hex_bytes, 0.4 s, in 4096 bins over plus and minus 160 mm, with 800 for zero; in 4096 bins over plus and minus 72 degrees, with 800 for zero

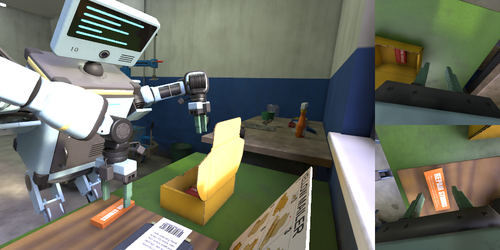R -192 324 538, 0 100 0, 91 0 -43, 69. L 70 173 866, 14 99 -9, 54 0 84, 39. Base. Camera 375, 1 18 98, 100 -5 0

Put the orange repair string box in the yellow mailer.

7FC80491480080080061A800800800800800800A4B800800800
